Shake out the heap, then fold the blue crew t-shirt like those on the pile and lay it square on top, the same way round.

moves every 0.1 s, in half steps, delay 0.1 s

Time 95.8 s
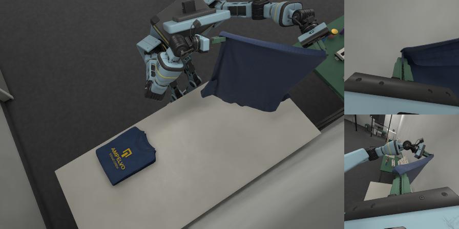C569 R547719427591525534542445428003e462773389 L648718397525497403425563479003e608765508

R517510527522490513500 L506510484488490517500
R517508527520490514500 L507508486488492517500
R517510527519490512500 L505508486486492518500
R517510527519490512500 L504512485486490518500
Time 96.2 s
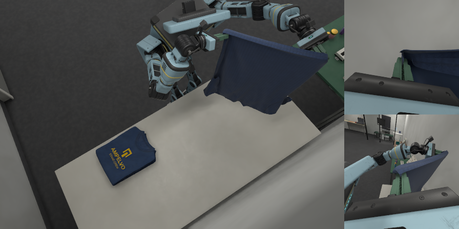C569 R551722433585528544552462424003e468773390 L649720394532491406419550468003e608765508

R517510527522490513500 L503510485486490518500
R515508527522490513500 L501510485486492518500
R515508527519490512500 L501512485488492517500
R516508525519490512500 L501512485488490517500
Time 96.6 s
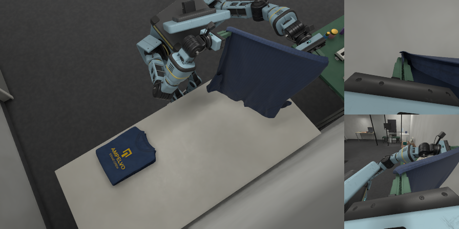C569 R554724439579528554561479423003e473774391 L649723391539486409416536459003e608764507

R516508525522492513500 L499512486486490518500
R514508523519492512500 L499510488488492517500
R511506520514492509500 L498508492489494515500
R508504515512494507500 L499504494490494511500
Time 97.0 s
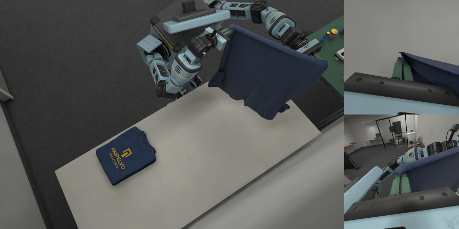C569 R558725444573527563566495425003e478776392 L649725388546483413415522451003e607766505

R505502511509496504500 L499504496494496508500
R503502505505496503500
R500500502
R500500500500500500500 L502500500500498500500
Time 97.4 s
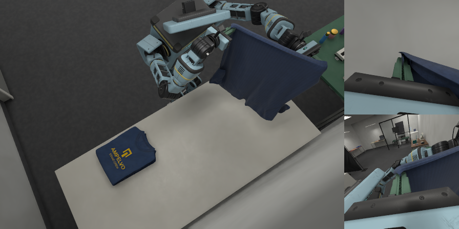C569 R559726445571526565568500426003e480777392 L648726388548482414415517450003e607768504

hold
R498500500
hold
hold
